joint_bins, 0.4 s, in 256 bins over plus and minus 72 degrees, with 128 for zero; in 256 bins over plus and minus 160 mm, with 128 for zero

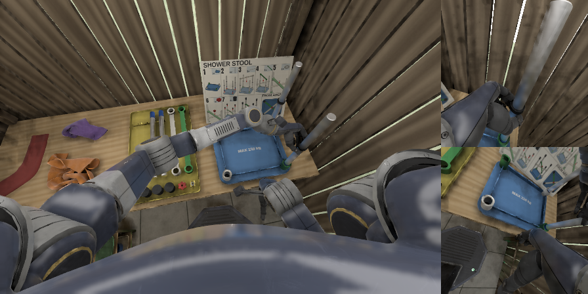R joints -14 -44 -11 133 -20 -81 36, 167 -170 926, -40 2 -92, 88 -26 -39, 96, tips 15 -12 123, 21 106 124, 4 106 125, -13 107 122, -28 104 102. L joints -22 49 -62 51 99 -41 -6, 324 -328 1009, -65 -45 -61, -53 84 -5, 16, tips 16 -31 124, 21 -62 125, 4 -63 125, -12 -58 120, -27 -60 109. Torso joints 725. Base. Head -6 64. Camera 94 -8 1565, 43 -5 -90, -11 -99 0

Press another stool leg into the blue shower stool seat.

128 128 129 128 129 128 127 255 128 128 128 128 128 128 128 128 128 128 128 128 128 128 128 124 126 132 120 132 128 118 2 128 127 127 128 129 128 128 129 127 128 127 128 128 128 128 128 128 128 128 128 128
